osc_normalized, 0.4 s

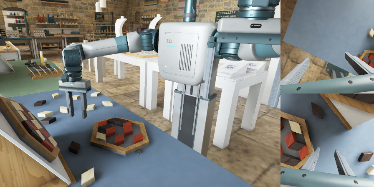R 558 -248 77, 0 1 -100, 48 -88 -1, 53. L 506 380 316, 0 0 -100, 40 -92 0, 128. Base. Camera 956 475 458, -71 -62 -33, -66 75 2

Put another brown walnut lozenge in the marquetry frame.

[0.221, -0.553, -0.017, -0.007, 0.000, -0.168, 0.18, 0.000, -0.002, 0.001, 0.000, 0.000, 0.000, -1.00, 0.000, 0.000, 0.000]
